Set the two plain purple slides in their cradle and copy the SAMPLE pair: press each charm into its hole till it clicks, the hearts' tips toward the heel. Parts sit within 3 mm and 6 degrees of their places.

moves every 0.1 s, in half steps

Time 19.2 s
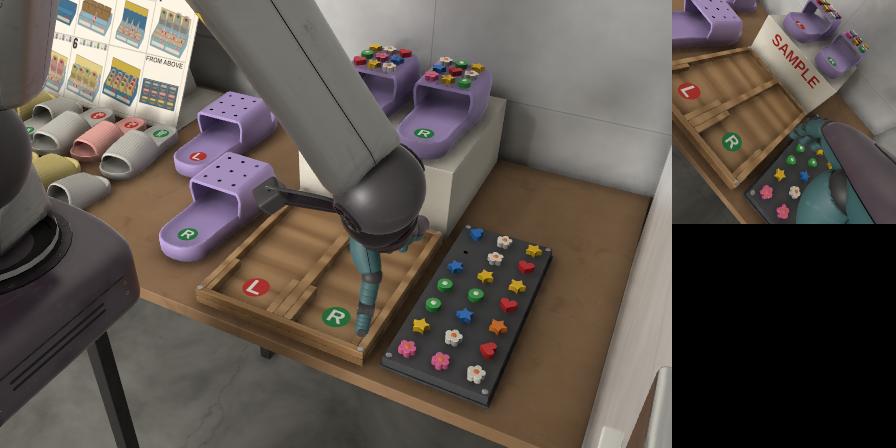C536 R512624395500600500515500599096t515473614i521617618m504618619r487618615l472615594e469496356

R425512619500454500500t500503502
R425510619500452500500t500503502i500498501m500499500
R424510618500452500500t500499500i500499500
R424510618501454501500t500501501i500500499
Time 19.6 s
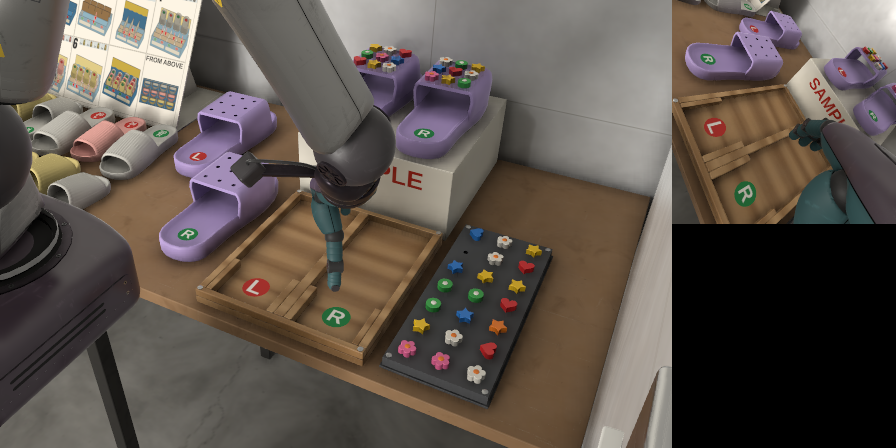C536 R500626415500600499488501599096t515476616i521616618m504617619r487618615l472615594e472497363

R424512618501454501500i500501499m500501500
R425512619503454500500e527516570
R427512618501454499500e526518580
R427510618501452499500
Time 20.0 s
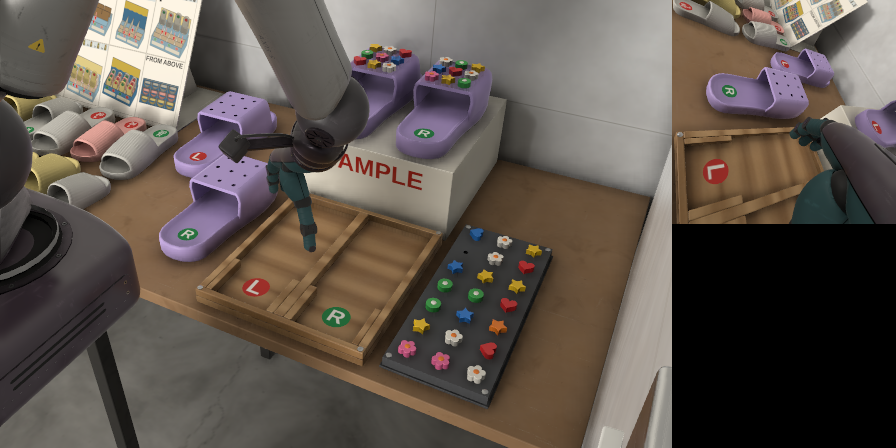C536 R488628435500600500462500593096t515477617i521617617m504618619r487618615l472615594e477499374

R425510616500452500500
R424510618500454500500
R424510618500454500500
R424510618501454501500
